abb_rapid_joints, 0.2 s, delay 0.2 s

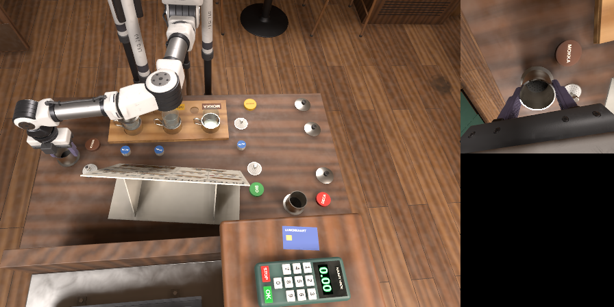R joints 28 96 96 86 -96 -84 -88, 435 -543 46, 0 0 -100, 42 91 0, 59. Torso joints 635. Base. Camera 1060 -339 973, -36 28 -89, 49 87 7
MoveAbsJ [27.8,96.1,96.0,85.6,-96.3,-84.3,-87.9], vmax, fine, tool0;
g_MoveTo 58.9;
Set_torso [635.3];
Set_base [0.0,0.0,0.0];

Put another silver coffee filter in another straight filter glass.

MoveAbsJ [22.6,100.8,91.1,88.8,-100.6,-88.9,-86.4], vmax, fine, tool0;
g_MoveTo 54.7;
Set_torso [636.3];
Set_base [-0.1,0.0,0.0];
